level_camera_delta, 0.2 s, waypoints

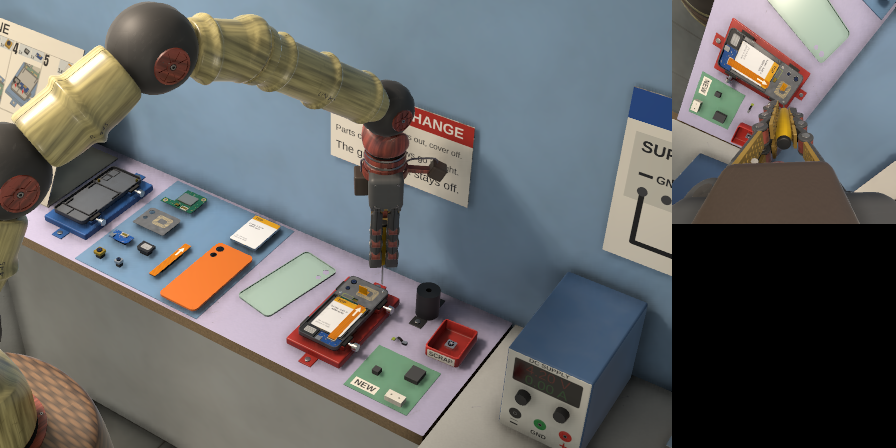R 77 1160 1383, 1 100 2, -2 -2 100, 15. Camera 1280, 0 62 78, 100 0 0

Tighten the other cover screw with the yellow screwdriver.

R502509500499474499485
